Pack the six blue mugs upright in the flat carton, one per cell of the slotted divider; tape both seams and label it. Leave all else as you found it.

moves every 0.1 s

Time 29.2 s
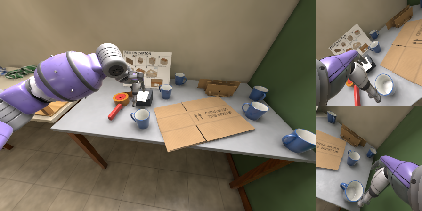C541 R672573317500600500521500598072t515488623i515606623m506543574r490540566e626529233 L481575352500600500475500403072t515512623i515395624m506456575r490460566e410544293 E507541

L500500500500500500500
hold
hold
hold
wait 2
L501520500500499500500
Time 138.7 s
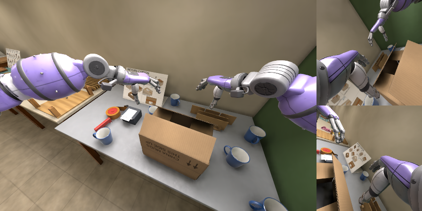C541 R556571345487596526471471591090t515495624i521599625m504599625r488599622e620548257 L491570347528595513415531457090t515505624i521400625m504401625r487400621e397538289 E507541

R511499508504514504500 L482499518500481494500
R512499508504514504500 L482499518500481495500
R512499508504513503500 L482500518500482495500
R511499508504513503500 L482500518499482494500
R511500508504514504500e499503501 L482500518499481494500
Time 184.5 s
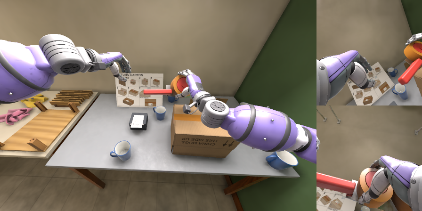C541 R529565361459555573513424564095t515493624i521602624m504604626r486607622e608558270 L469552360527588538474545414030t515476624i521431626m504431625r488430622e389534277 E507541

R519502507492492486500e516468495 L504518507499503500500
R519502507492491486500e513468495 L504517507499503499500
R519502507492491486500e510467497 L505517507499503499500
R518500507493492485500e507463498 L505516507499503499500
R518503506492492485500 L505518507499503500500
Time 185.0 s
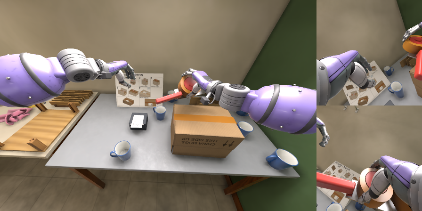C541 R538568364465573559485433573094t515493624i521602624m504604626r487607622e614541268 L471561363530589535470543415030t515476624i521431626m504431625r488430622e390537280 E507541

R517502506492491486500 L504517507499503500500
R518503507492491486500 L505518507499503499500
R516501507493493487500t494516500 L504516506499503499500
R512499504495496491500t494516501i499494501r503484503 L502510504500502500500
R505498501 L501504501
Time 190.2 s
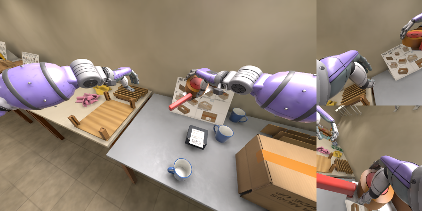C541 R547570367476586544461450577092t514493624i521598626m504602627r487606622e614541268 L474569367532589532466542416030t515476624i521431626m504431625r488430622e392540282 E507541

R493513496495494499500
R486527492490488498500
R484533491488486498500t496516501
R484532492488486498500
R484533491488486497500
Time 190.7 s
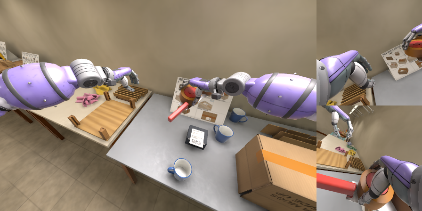C541 R541584363472593525446463575092t514493624i521598626m504602627r487606622e611540273 L474569367532589532466542416030t515476624i521431626m504431625r488430622e392540282 E507541

R483533491488486497500
R481535490488486497500
R479539488489486496500
R478543488490486495500
R477544488490487494500m500487500e471518518
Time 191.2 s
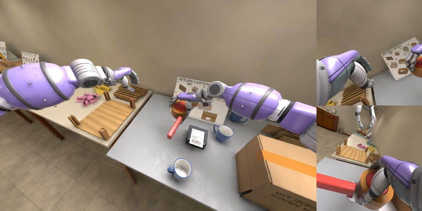C541 R530605356475597497425483564092t514493624i521598626m504602627r487606622e599551282 L474569367532589532466542416030t515476624i521431626m504431625r488430622e392540282 E507541

R478545489491488494500e469517517
R482546490492490495500e469520514
R490550494495494497500e473525507
R497552498e476528502
R501553500e477528499
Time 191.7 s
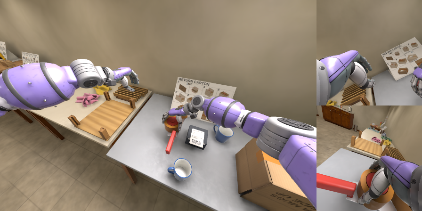C541 R523632352483597482416495554092t514493624i521598626m504602627r487606622e584563287 L474569367532589532466542416030t515476624i521431626m504431625r488430622e392540282 E507541

R500549500e474527499
R500541500e475522499
R500526501e481514500
R500519501i499496500e483510500
R500517499e484508501
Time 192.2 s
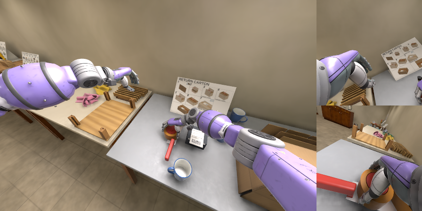C541 R523651352483597482416495554092t515493624i521598625m504602627r487606622e571574287 L474569367532589532466542416030t515476624i521431626m504431625r488430622e392540282 E507541

R500509500e491504501
Rt495516501e498501501
hold
hold
R500499500
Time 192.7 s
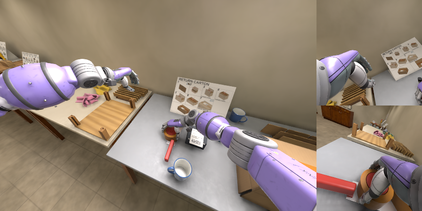C541 R523653352483597483416495554092t515493624i521598625m504602626r487606622e569575287 L474569367532589532466542416030t515476624i521431626m504431625r488430622e392540282 E507541

hold
hold
hold
R500499500
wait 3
Rm500488500r503489502
R500500500t499508501i500499500m500494500r501493502
Rt500499500i500501500m500500501r500500501
Rm500501500r500501500
Rt499498500i500501500m500501499r500500499
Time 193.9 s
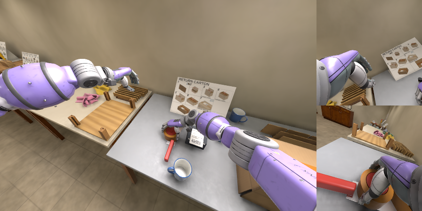C541 R523653352483597483416495554096t515491623i521599625m504604627r486608622e570575287 L474569367532589532466542416030t515476624i521431626m504431625r488430622e392540282 E507541

Rt499499500i500502500m500502499r501501499
Rt500498500i500503500m500503498r501503498
Rt500493497i500510497m500510495r501508495
Rt500487493i500514494m500514491r501512491
Rt500485491i500516491m500516489r501512491
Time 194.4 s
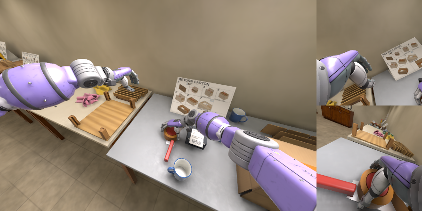C541 R523653352483597483416495554096t515485622i521606623m503611622r487614618e570575287 L474569367532589532466542416030t515476624i521431626m504431625r488430622e392540282 E507541

Rt500490494r500508494
Rt500496497m501504497r500505497
Rm501499501r500501500
Rt500501500m500497503r500498501
Rm500497503r500496502
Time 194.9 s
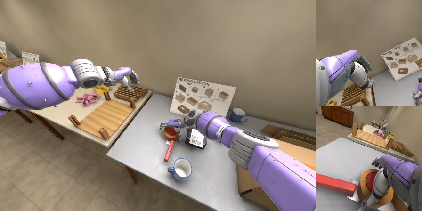C541 R523653352483597483416495554096t515473614i521620615m504622615r488624611e570575287 L474569367532589532466542416030t515476624i521431626m504431625r488430622e392540282 E507541

Rr500497502
hold
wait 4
R501500501
hold
hold
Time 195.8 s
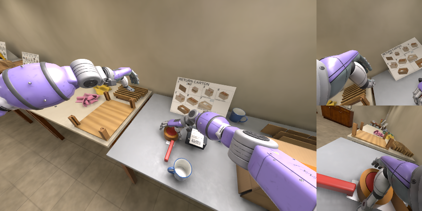C541 R523653352483597483416495554096t515474615i521620615m504620617r488621613e569575287 L474569367532589532466542416030t515476624i521431626m504431625r488430622e392540282 E507541

R499496500
R500480500
R501463501
R501453500
R500451499e528472502
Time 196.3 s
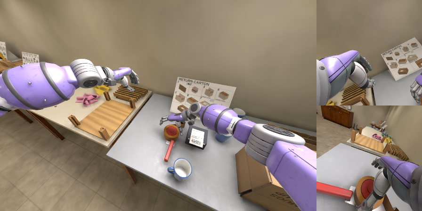C541 R523638352483597483416495554096t515474615i521620615m504620617r488621613e580568287 L474569367532589532466542416030t515476624i521431626m504431625r488430622e392540282 E507541

R500450499e524470503
R500449500
R500450500
R500450500
R500451500e511473502
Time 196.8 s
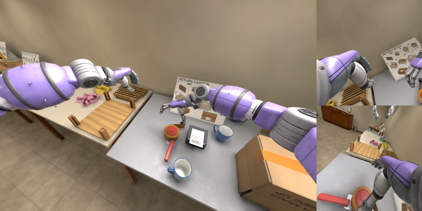C541 R523611352483597483416495554096t515474615i521620615m504620617r488621613e590553287 L474569367532589532466542416030t515476624i521431626m504431625r488430622e392540282 E507541

R501450500e509472502
R500450500e507474501
R500451500e505476501
R500452500e503476501
R500454500e501477501
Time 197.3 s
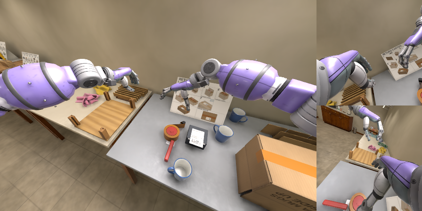C541 R523584352483597483416495554096t515474615i521620615m504620617r488621613e594539288 L474569367532589532466542416030t515476624i521431626m504431625r488430622e392540282 E507541

R500470500
R500490500
hold
hold
hold
Rt500501501i500498502m500499500
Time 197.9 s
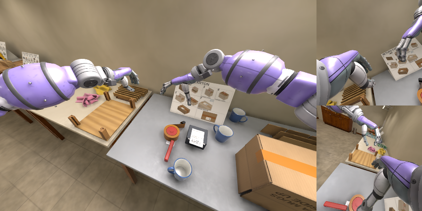C541 R523579352483597483416495554096t515474615i521620615m504620617r488621613e594536288 L474569367532589532466542416030t515476624i521431626m504431625r488430622e392540282 E507541

Rt502504504i500494505m500496503r500498502
Rt501509507i500491507m500491506r500493505
Rt498512507i500488507m500489507r500492505
Rt500510504m500490505r500492505
Rt500506502m500494503r500492504
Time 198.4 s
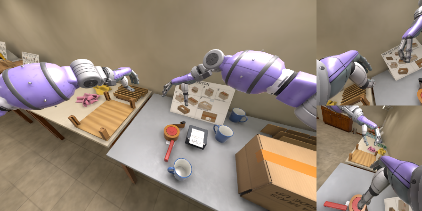C541 R523579352483597483416495554096t515486622i521607624m504608624r488612619e594536288 L474569367532589532466542416030t515476624i521431626m504431625r488430622e392540282 E507541

hold
hold
hold
B501497496
B502492489
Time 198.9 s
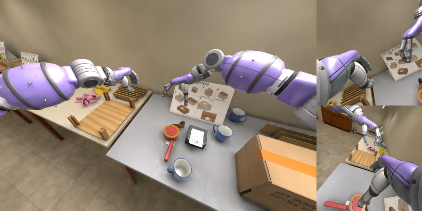C541 R524579352483597483416495554096t515488623i521606624m504606625r488607621e594536289 L474569367532589532466543416030t515476624i521431626m504431625r488430622e393540282 E508541

B503487481
B504481473
B505476466
B505472460
B506469455
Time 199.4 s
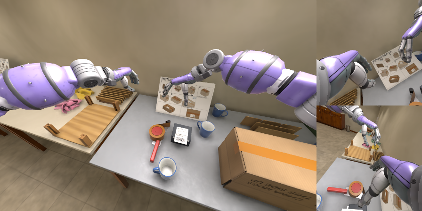C541 R524579352483597483416495554096t515488623i521606624m504606625r488607621e592536289 L474569367532589532466542416030t515476624i521431626m504431625r488430622e390540280 E508541

B507466451
B507464447
B507464447
R500500499 B507463446
B507464448
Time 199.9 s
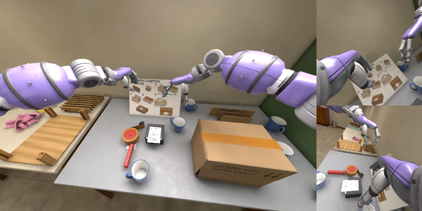C541 R524579352483597483416495554096t515488623i521606624m504606625r488607621e591536290 L474569367532589532466542416030t515476624i521431626m504431625r488430622e389540280 E507541

B507464448
B506467453
B506470457
B505474463
B504478468
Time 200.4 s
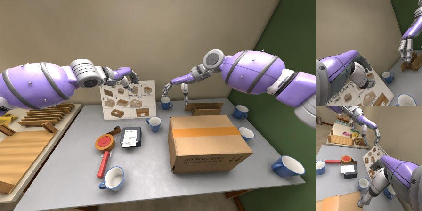C541 R523579352483597483416495554096t515488623i521606624m504606625r488607621e594536288 L474569367532589532466542416030t515476624i521431626m504431625r488430622e392540282 E507541

B503484476
B503489483
B502494492
hold
hold
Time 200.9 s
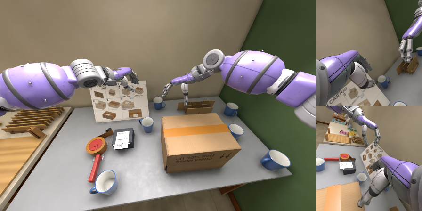C541 R523579352483597483416495554096t515488623i521606624m504606625r488607621e594536288 L474569367532589532466542416030t515476624i521431626m504431625r488430622e392540282 E507541

hold
hold
hold
hold
hold
hold
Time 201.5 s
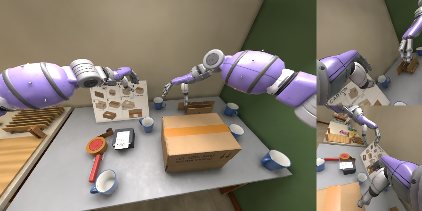C541 R523579352483597483416495554096t515488623i521606624m504606625r488607621e594536288 L474569367532589532466542416030t515476624i521431626m504431625r488430622e392540282 E507541

hold
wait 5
R518503496504505504500t500510501i500495501m500495500r500494500 L504506490502498499500t500505500i500495500m500495500r500495500
R536506491508510507500i500490501m500489500r500488500 L509511481505495497500t500510500i500490500m500490500r500489500
R545508487509513509500t500509501i500488501m500488500r500487500 L512513476506494496500t500515500i500485500m500485500r500485500
R544507487509513509500t500506500i500495500m500495500r500494500 L512512476506494496500t500517500i500483500m500483500r500485500
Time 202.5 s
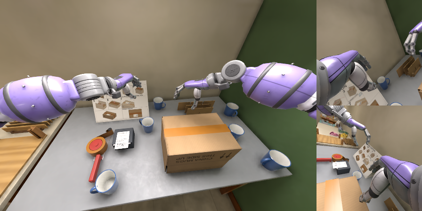C541 R537582349472596497426480564081t515499624i521594626m504595625r488594621e607540277 L477573360533585540473549417055t515488625i521418626m504418625r488418622e391544280 E507541

R543509488509512509500i500496500m500495500r500497500e535509455 L511514477506494496500t500513500m500487500r500487500
R541508490509512509500t500508501i500497500m500498500 L511513478506494496500t500508500
R543509489509513509500t500501500i500499500 L511513477506494496500
R543508488509512509500i500499500m500499500 L511513477506495496500
R542509488509512509500 L512513477506495496500i500499500
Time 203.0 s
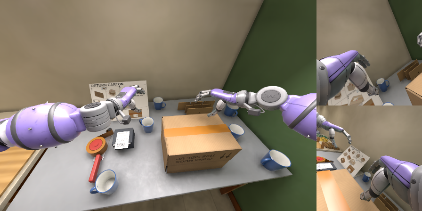C541 R560585343459589521447458574074t515503624i521592625m504592625r488593621e623545252 L483580347535577553486560421075t515498625i521409626m504408625r488407622e391554276 E507541

R540509489509512509500 L512513478506494496500
R541509490509512509500 L511514478506494496500e509522500
R540509490508512508500 L511513478505495496500
R535508491507510507500 L509511481505496497500
R526507493506508505500 L507509485504496498500
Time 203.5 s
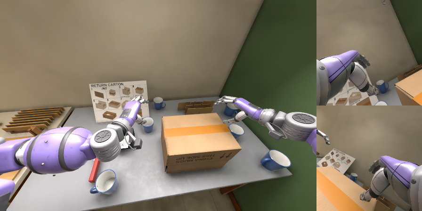C541 R580589339453577543470440575074t515502624i521591625m504592625r488593621e626550232 L488586337534569564498568427075t515498625i521408626m504408625r488407622e396566276 E507541

R521505495505507504500 L506508488503496498500
R521505495505506505500 L506508488503497498500
R524506493506507506500 L507508486503497498500
R529508492506509506500 L508509485504496498500
R533508491507510507500 L510510482505495497500
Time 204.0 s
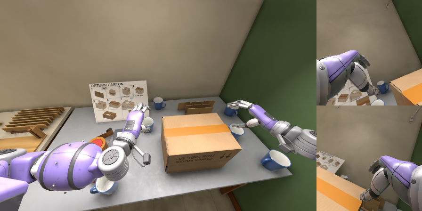C541 R593592336454567557487431571074t515502624i521591625m504592625r488593621e624560221 L492590329533563570506573432075t515498625i521408626m504408625r488407622e401576274 E507541

R536508491508511508500e479542475 L510512480505495496500
R532515491509510507500e472549481 L511519482506495497500
R519529492509507505500e464554490 L512531488507497498500e518523492
R503541496509504503500e456556501 L512542494507499499500e518520492
R493547499509502502500e449554511 L511548499508500500500e518519492
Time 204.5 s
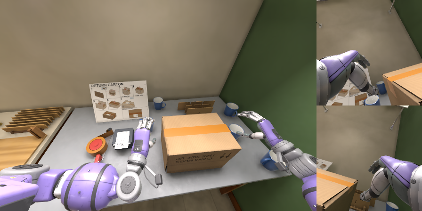C541 R603605332456552573503419559074t515502624i521591625m504592625r488593621e608586215 L498605323531553579513580442075t515498625i521408626m504408625r488407622e410588269 E507541

R489551500508501501500e446548518 L511552500508500501500e521520493
R488551499508500501500e449538525 L511551500508500501500e524519495
R489543499506500501500e462524523 L509542500506500501500
R494521500503500500500 L504520500503500501500
hold
